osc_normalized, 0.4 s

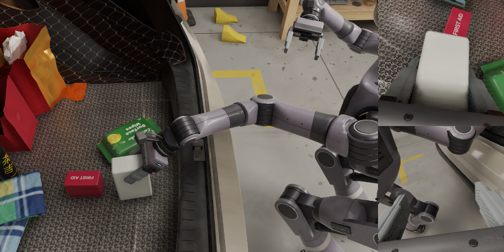R 380 -43 230, -37 85 -37, 91 41 6, 94. L 509 640 119, 46 61 -65, 80 -60 1, 60. Camera 23 921 886, 46 -50 -74, -73 -68 0

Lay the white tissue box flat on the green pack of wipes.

[0.000, 0.000, 0.000, 0.000, 0.000, 0.000, -1.00, 0.009, -0.009, 0.062, -0.009, -0.009, -0.014, -0.04]
